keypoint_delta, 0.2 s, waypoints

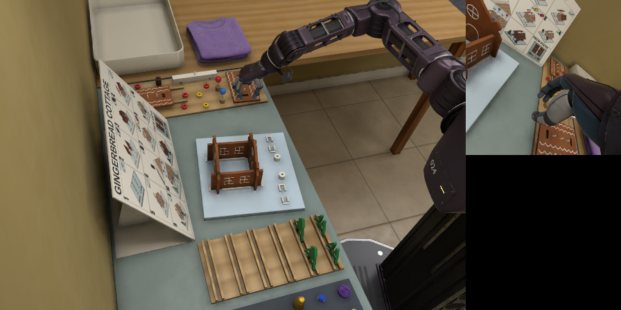R 84 797 854, -3 100 -1, -100 -3 2, 27, tips 12 20 105, 20 59 105, 5 59 105, -8 34 55, -18 32 50. Base. Camera 1750, 4 79 62, 100 -5 0

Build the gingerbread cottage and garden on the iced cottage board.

R498512553505501502496500502t500500500i500500500m500501500r500500500l499501499 B500501500
